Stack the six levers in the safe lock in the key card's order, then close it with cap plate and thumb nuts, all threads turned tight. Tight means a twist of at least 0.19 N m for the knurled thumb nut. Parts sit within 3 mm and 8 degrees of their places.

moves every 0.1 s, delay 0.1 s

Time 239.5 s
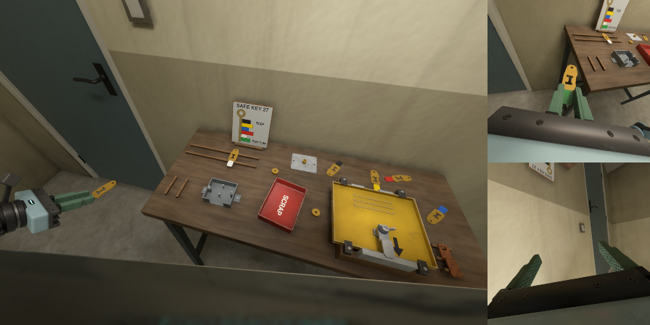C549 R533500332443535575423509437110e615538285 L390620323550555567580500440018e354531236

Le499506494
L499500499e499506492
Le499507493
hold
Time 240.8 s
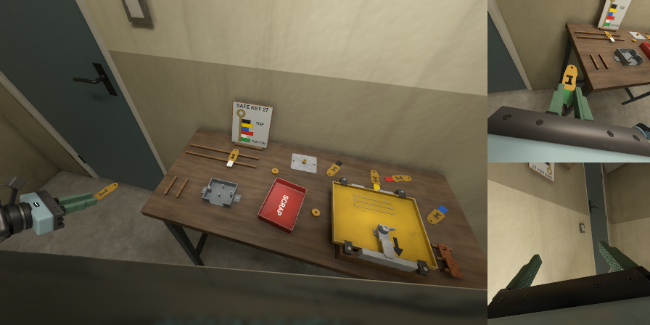C549 R533500331444535575423509437110e615538285 L390626324549555568581500442018e353542236

L501551512500497500500
L504552510500496500500
L508552507500496501500
L511552504500496501500
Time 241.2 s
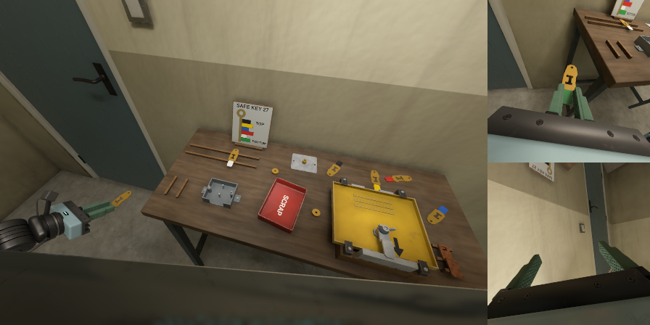C549 R533500331444535575423509437110e615538284 L391649329546554570584500446018e356560245

L515551501500496501500
L519550499500496500500
L522548495500496500500
L524546491500495500500
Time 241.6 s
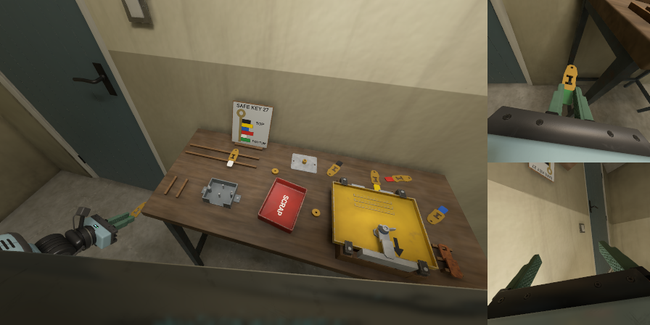C549 R533500331444535575423509437110e615538284 L399672329542554573587500451018e363579249

L526544487500493500500
L526540484500491500500
L519528482500487500500e520534473
L509513482500484501500e513522468
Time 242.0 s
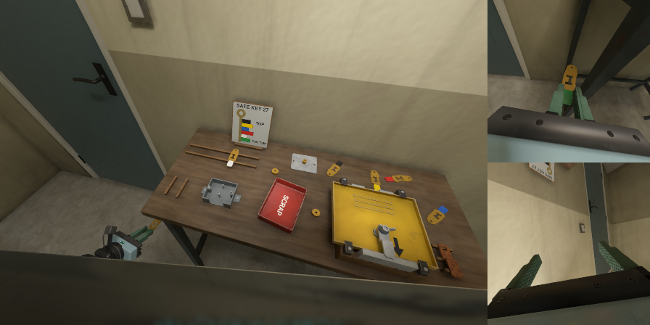C549 R533500331443535575423509437110e615538284 L410690323533554577592499461018e373596242

L494488492500486501500
L485465507500490501500
L485452518500494501500
L491451521500497500500
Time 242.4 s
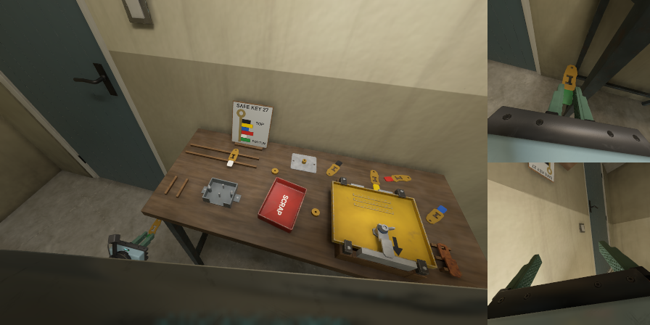C549 R533500332443535575423509437110e615539285 L407682323517555582598500480018e368591237

L495450521
L497449520501499500500
L500449518500499500500
L503449517499498499500
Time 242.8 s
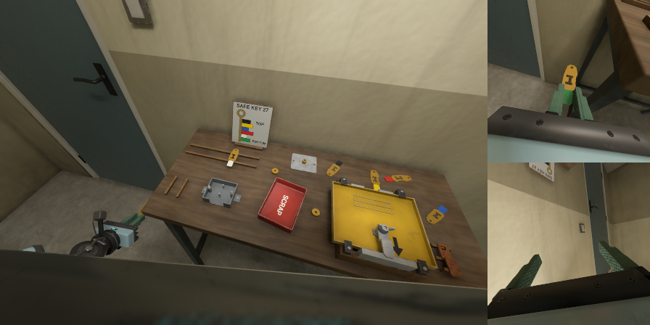C549 R533500332444535575423509437110e615539285 L405660332515554583598500482018e360576242

L506449517499497500500
L511452516500496500500
L520455516500496500500
L528460516500497500500
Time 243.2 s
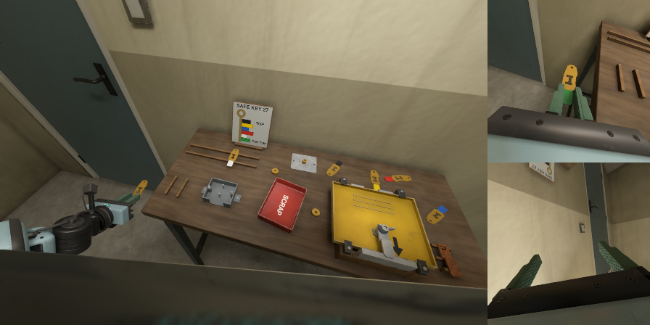C549 R533500332444535575423509437110e615539285 L409637339511555583599500487018e358566246

L538468515
L545476512
L550483508501501500500
L552489504501502500500
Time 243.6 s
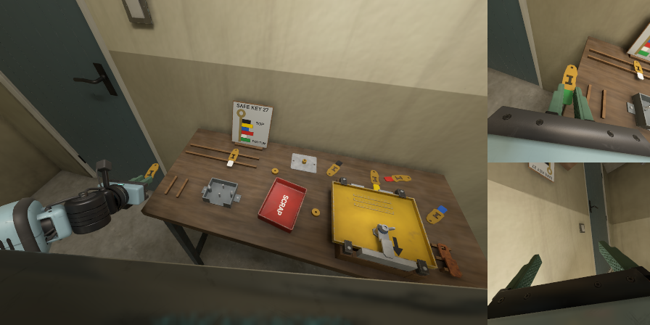C549 R533500332444535575423509437110e615539285 L426624345510555583599500488018e363575255

L554495498500503500500
L555498493500504499500e526528523
L553502487500505499500
L551504482500505500500
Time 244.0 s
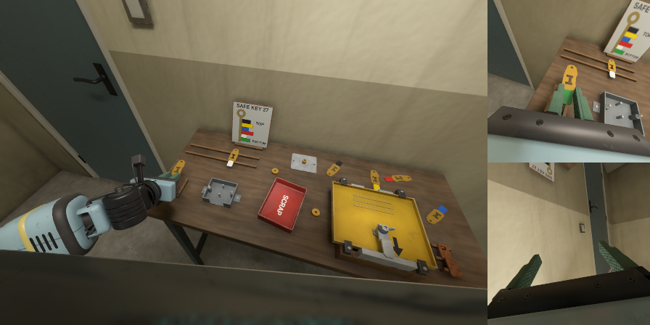C549 R533500332444535575423509437110e615539285 L450622343514555582599500483018e374588264

L550505478500505500500
L547505475500505500500
L540506476500505499500
L531508480500504499500
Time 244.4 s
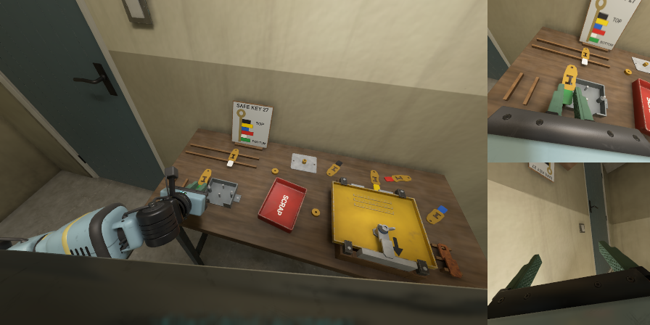C549 R533500332444535575423509437110e615539285 L472624333520555581597500476018e387599268

L518511488
L507512495500501500500
L502508499
hold
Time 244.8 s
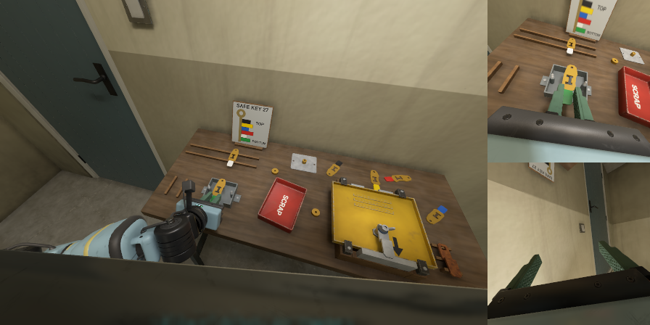C549 R533500332444535575423509437110e615539285 L478629328523555580596499473018e390603267

hold
hold
L499504500
L499507500501499500500
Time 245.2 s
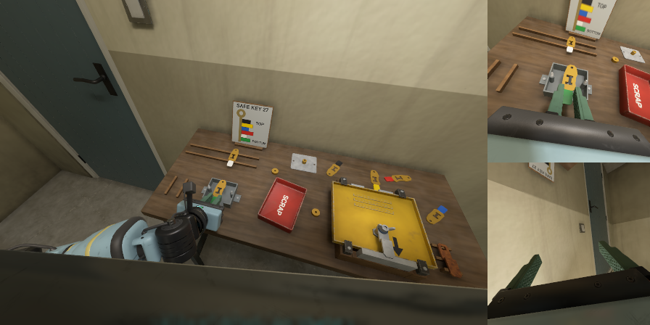C549 R533500332443535575423509437110e615539285 L478630328523555580596499473018e390603267

L499507500
L500505500
L500504500
L500504500
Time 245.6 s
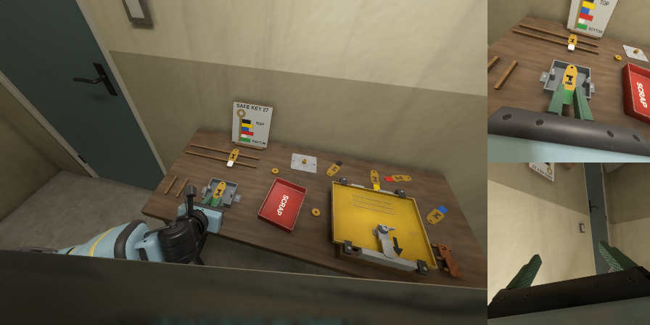C549 R533500332444535575423509437110e615539285 L478633328522554581596499474018e391604266

L500504500
L500505500
L500506500
L500507500
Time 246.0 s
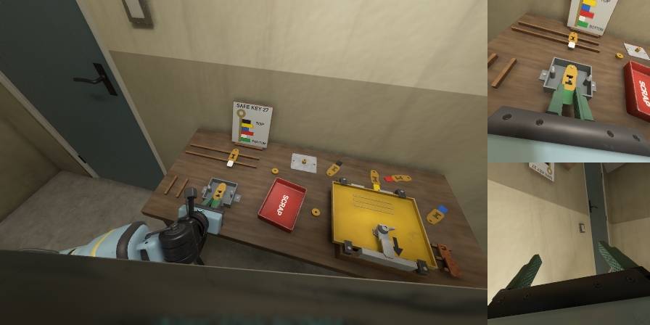C549 R533500332444535575423509437110e615539285 L478635328522554581596499474018e391604265

L500509500
L500509500
L500505500
L500503500
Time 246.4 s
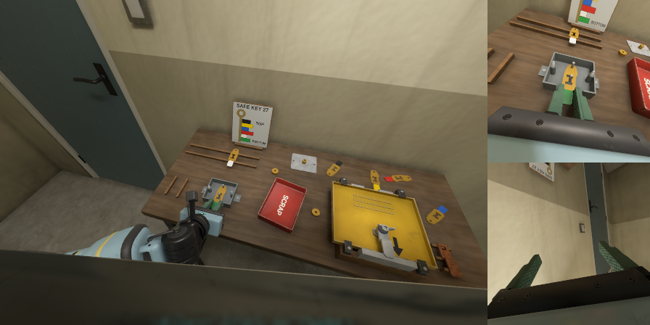C549 R533500332444535575423509437110e615539285 L478638328522554581596499474018e391605264

hold
hold
L500500500500500500510
L500500500500500500507
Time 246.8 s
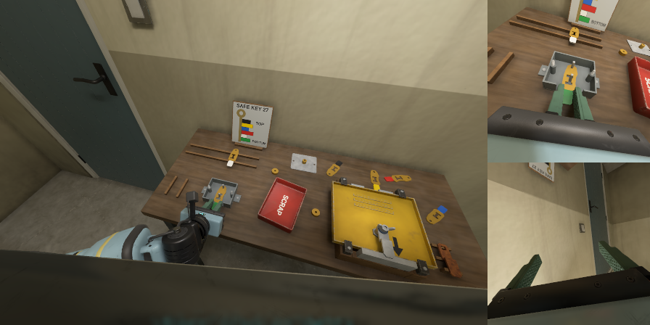C549 R533500332443535575423509437110e615539285 L478638328522554581596499474021e391605264

hold
hold
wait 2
L498495493
L497488489
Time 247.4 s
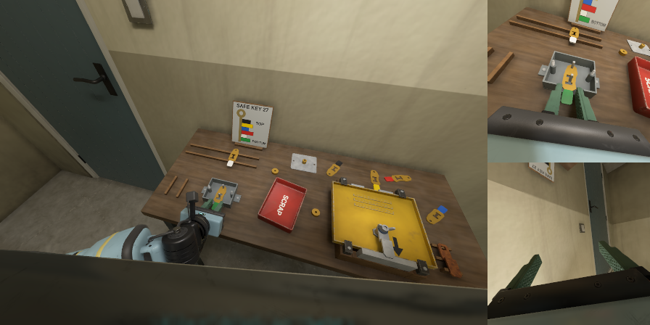C549 R533500332443535575423509437110e615539284 L478638327522554581596499474025e390605263

L499480501499500500500
L503476519499500501511
L507482534499500501500
L509491543498500501500
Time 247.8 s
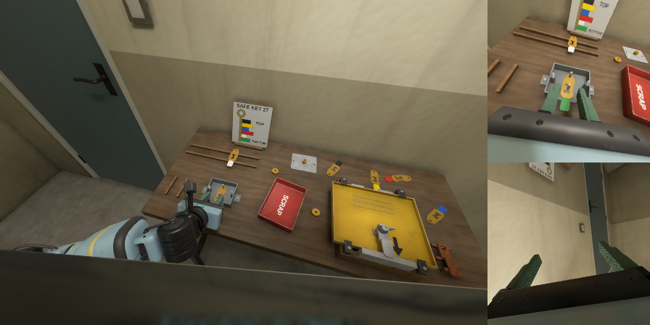C549 R533500332444535575423509437110e615539285 L479629334522556580596500474036e392602270

L510495546498501500500
L510497546498501500500
L509499545498500501500
L509499544498500501500
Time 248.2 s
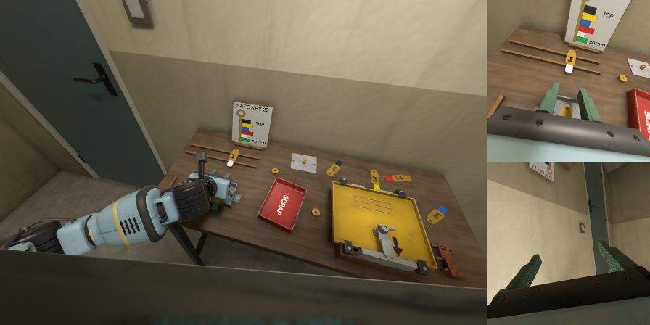C549 R533500332444535575423509437110e615539285 L483628354522558578596500473036e400599281

L508499538
L506498530499500500500
L504499520
L503499513
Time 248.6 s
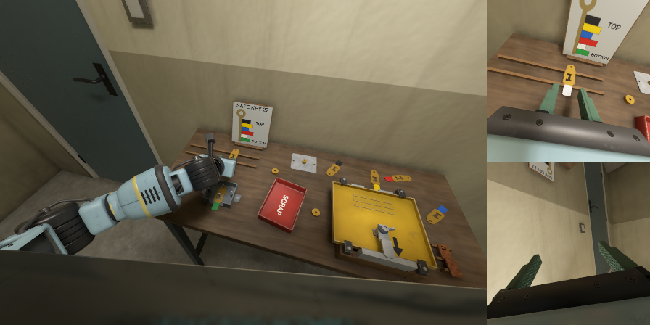C549 R533500332444535575423509437110e615539285 L486627368522560577596500473036e407596288

L502500506
L500500502
hold
hold
L501506503499500500494
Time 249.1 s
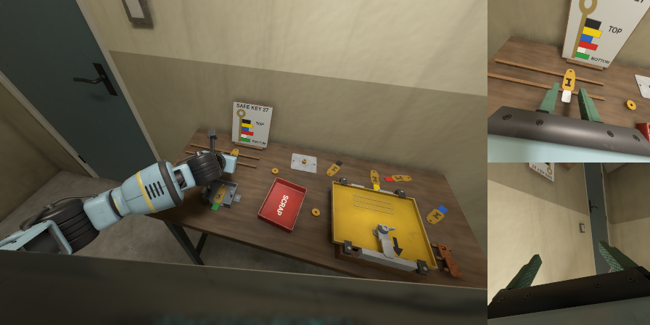C549 R533500332443535575423509437110e615539285 L487627370522560577596500473036e408596289

L503513506
L503517506500501500500
L503518505
L502515504
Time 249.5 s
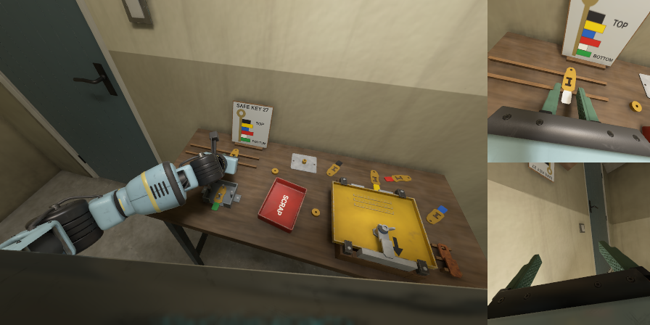C549 R533500332444535575423509437110e615539285 L488633372522560577596500472030e410597288

L501510502
L500505500
hold
hold
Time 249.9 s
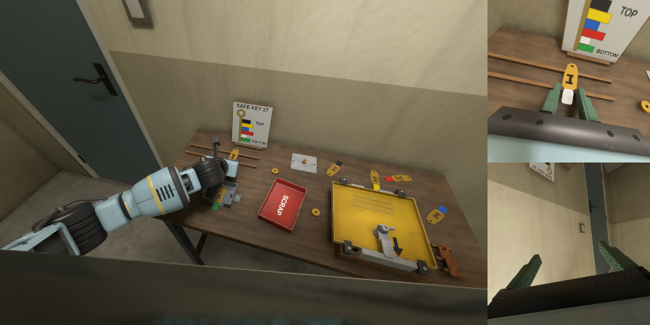C549 R533500332444535575423509437110e615539285 L488637373522560577596500472030e411598288

L500500500499500500469
hold
hold
hold
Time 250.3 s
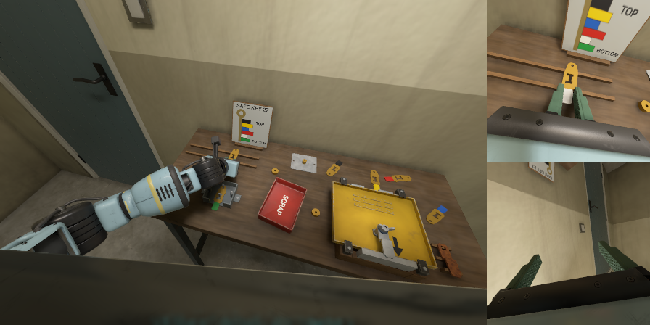C549 R533500332443535575423509437110e615539285 L488637373522561576596500472019e411598288

hold
hold
L500490500
L500480500
L500478501
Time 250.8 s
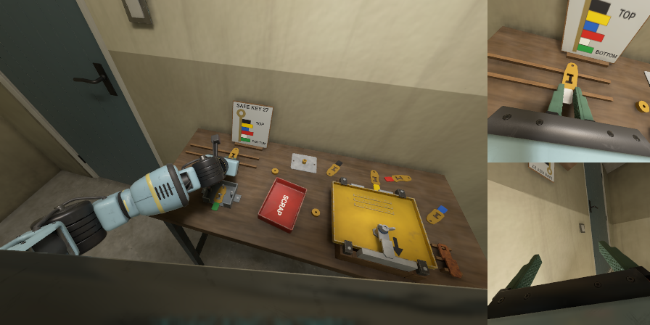C549 R533500332443535575423509437110e615539285 L488632373522561576596499472018e410596289

L500483500
L499491500
hold
hold
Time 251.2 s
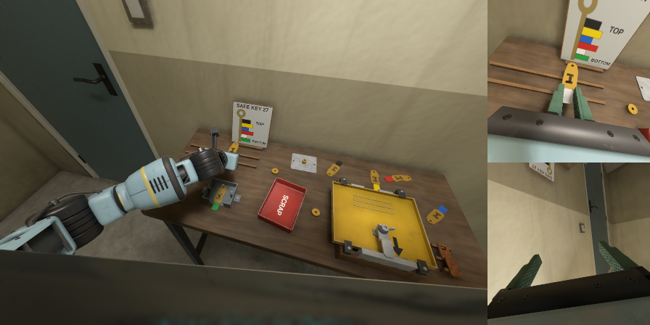C549 R533500332443535575423509437110e615539285 L488628373522561576596500472018e410595290

hold
L498499490501500500500
L496499478
L493500466
L491500457
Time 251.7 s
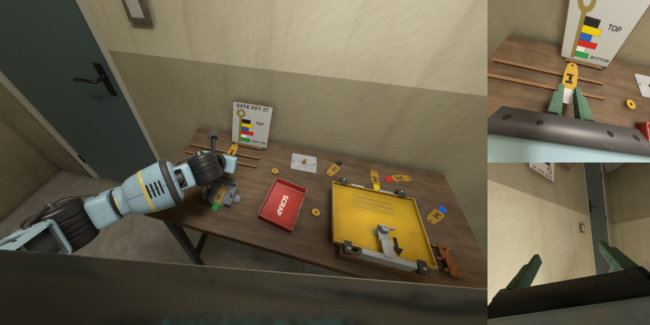C549 R533500332443535575423509437110e615539284 L487628366522560577596500472018e405596286

L489499452
L489499451500499500500
L489499451
L490499453
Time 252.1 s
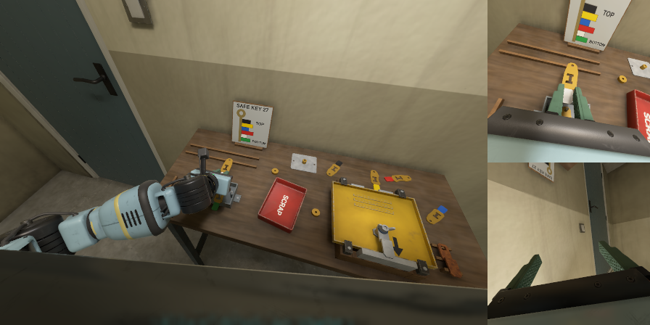C549 R533500332443535575423509437110e615539285 L482627345522560577596500473018e395599277

L492502459e487508478
L493505469
L496509482
L499511493
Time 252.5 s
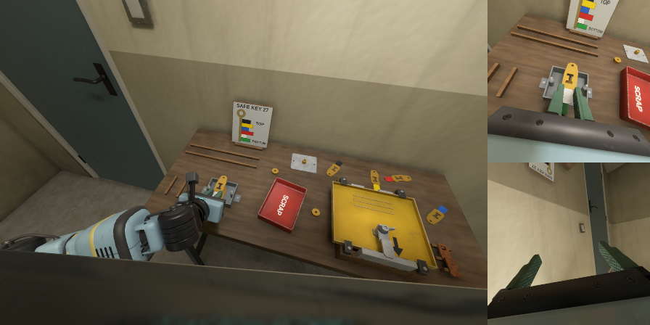C549 R533500332443535575423509437110e615539285 L478629329522560577596500473018e391602269

L500508498
hold
hold
L500500500
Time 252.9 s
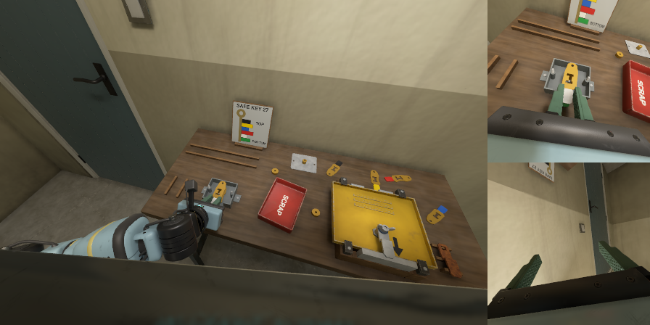C549 R533500332444535575423509437110e615539285 L478631328522560577596500473018e391602269

hold
L500501501501500500500
L500502501
L500504500
L500505500
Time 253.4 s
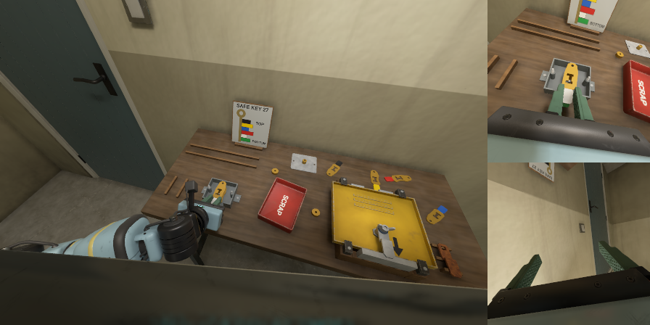C549 R533500332443535575423509437110e615539285 L478632328522560577596500473018e391603268

L500505500
L500505500
L500506500
L500506500
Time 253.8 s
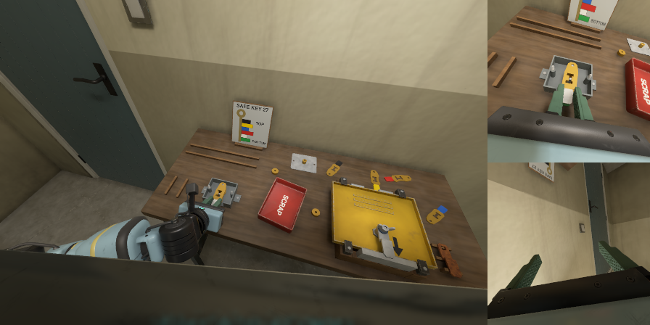C549 R533500332443535575423509437110e615539285 L478635328522560577596500473018e391603267

L500506500
L500507500
L500505500
L500503500
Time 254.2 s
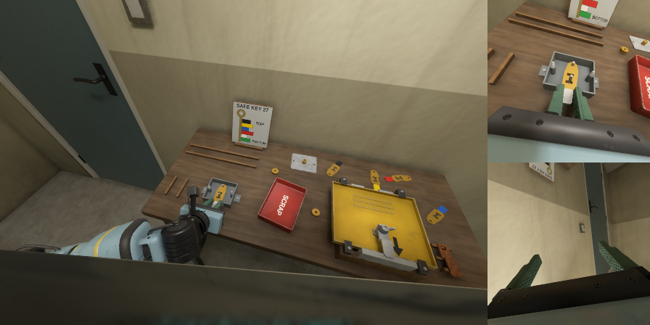C549 R533500332443535575423509437110e615539285 L478637328521560577596500473018e391604267

hold
hold
hold
L500500500500499500510
L500500500500499500507
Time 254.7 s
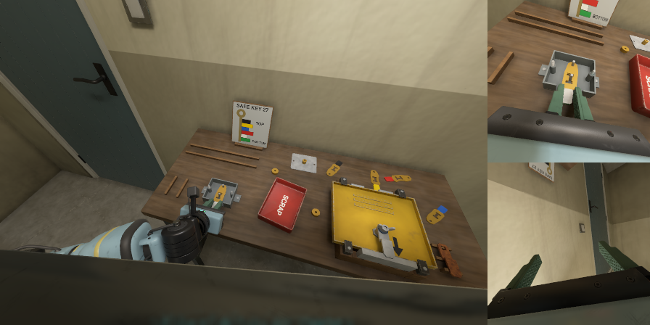C549 R533500332443535575423509437110e615539285 L478638328521560577596500473018e391604267

L501500500500500500500
L500500500
hold
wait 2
R506507502498503501460 L498494492
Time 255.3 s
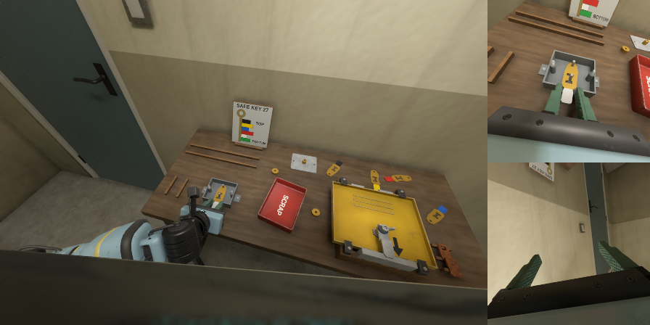C549 R533500332443535575423509437110e615539285 L478638328521560577596500474025e391604267

R513516504496507502460 L492487486
R520525506495511503460 L478485495
R524531507493515504460 L464484509
R527535508492516504466 L457485518
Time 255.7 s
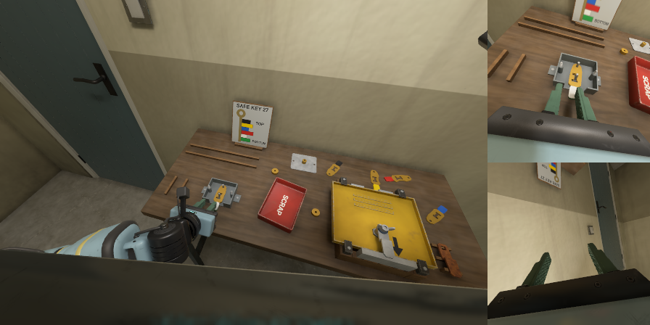C549 R541510334454539580413501450057e619544281 L469631327521560577596500474025e382598264

R528536508492516504500 L456486522
R528536508492516504500 L456486522
R528536508492516504500 L455486522
R528536508491516504500 L455486522
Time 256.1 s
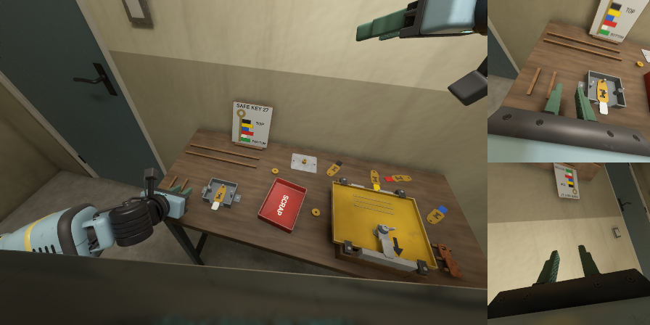C549 R553526338471546584404490473037e625550274 L449625336521560577596500474025e368581261

R528536507491516504500 L456487521
R528536507492516504500 L461488519
R528536506492517504500 L468490515
R529536506492517504500 L478493511
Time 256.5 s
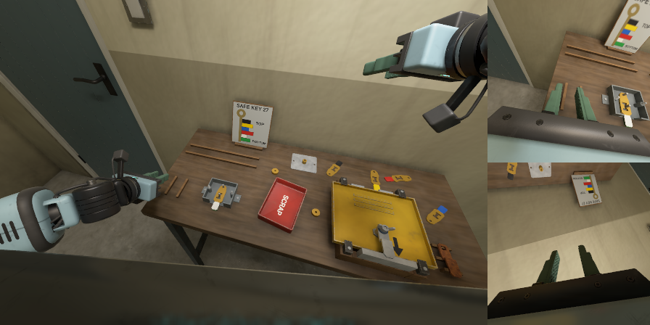C549 R566542341489556582402481499037e629556269 L432620344521560577596500473025e361568256

R528536506492516504500 L486496507
R528536506492516504500 L493498504
R527536506492516504500
R527536506492516505500 L500500500
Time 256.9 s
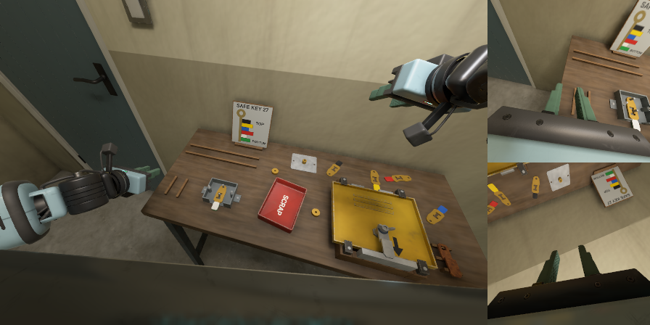C549 R578558343505565576406476526037e631561264 L428619346521560577596500474025e360566255

R528536506492516505500
R528536505492516504500e502506494
R527536505491516504500
R527536505492516504500
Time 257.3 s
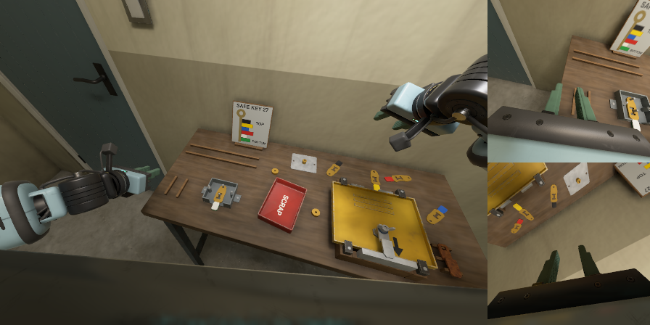C549 R591574346517575564418475551037e632565261 L428619346521560577596500474025e360566255

R526536504492516504500
R526536504492516504500
R526535505492516504500
R526535505492516504500
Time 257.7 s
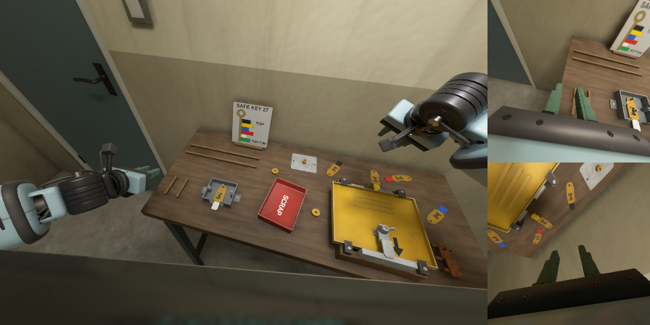C549 R602590348525583549435478572037e630569261 L428619346521560577596500474025e360566255

R526535504492516504500
R526536504492516504500
R525536504492516504500
R525535504492516504500
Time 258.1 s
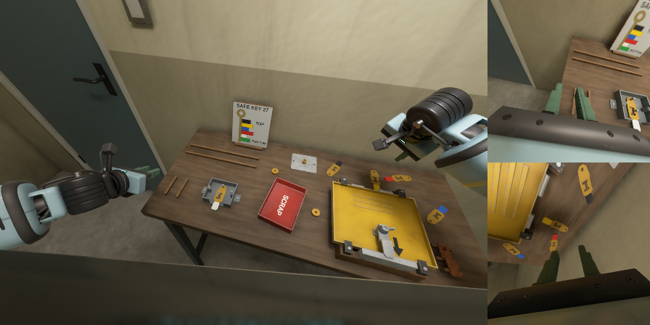C549 R614606350530590531456484588037e627573263 L428619346521560577596500474025e360566255

R524534504492516504500
R524535504492516504500
R524533504493516504500
R521529503494514503500
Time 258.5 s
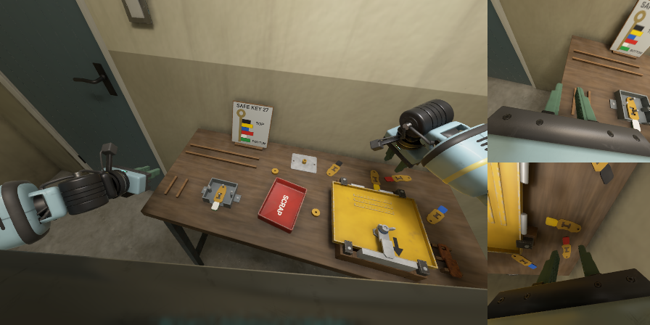C549 R625622351528595512480494598037e621576269 L428619346521560577596500474025e360566255

R518524503494511503500
R513518503496508502500
R508511502498506501500
R504505500
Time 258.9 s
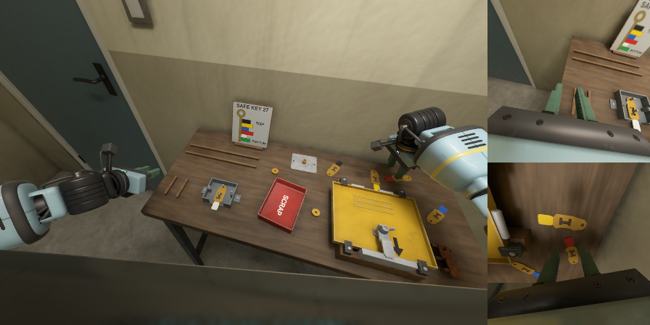C549 R631630352526597502494500600037e616577274 L428619346521560577596500474025e360566255

R501501500
hold
hold
R502507501500500500494
R504515501
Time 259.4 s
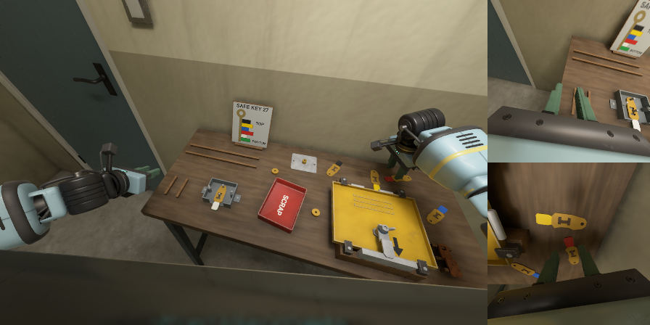C549 R631631353526597502494499600037e616577275 L428619346521560577596500474025e360566255

R505520501
R505519502
R503515501
R502510500
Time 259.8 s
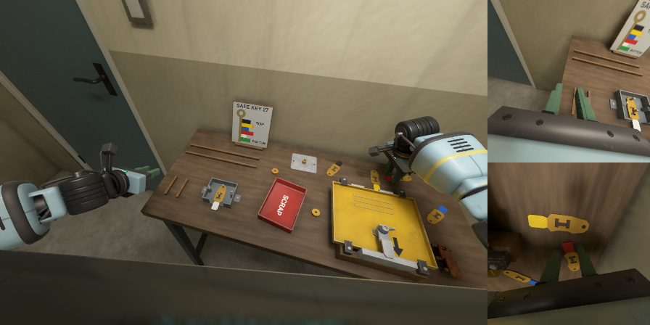C549 R633639353526597502495500600031e613579276 L428619346521560577596500474025e360566255

R501505500
hold
R500501500500500500469
hold
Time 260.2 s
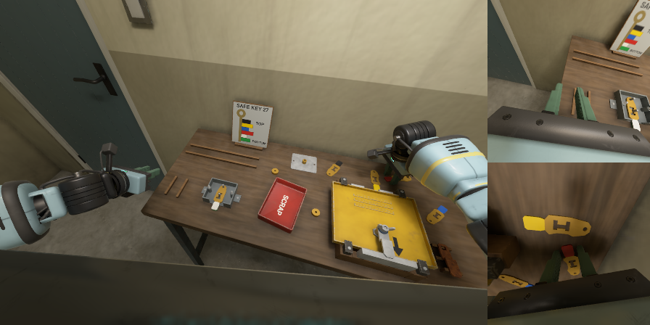C549 R634641353526597502495500600031e613579276 L428619346521560577596500474025e360566255

hold
hold
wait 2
R500495500
R500488500
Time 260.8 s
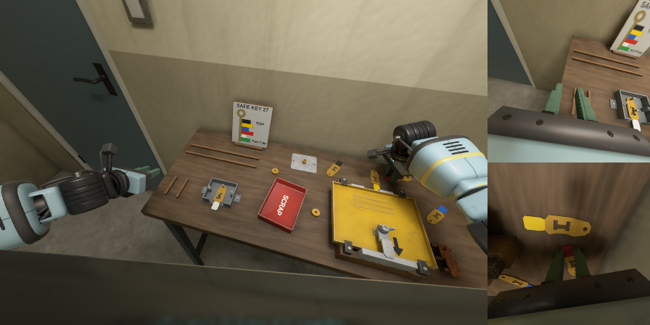C549 R634640353526597502495500600019e614579276 L428619346521560577596500474025e360566255

R500482501
R500482500
R500486500
R500491500
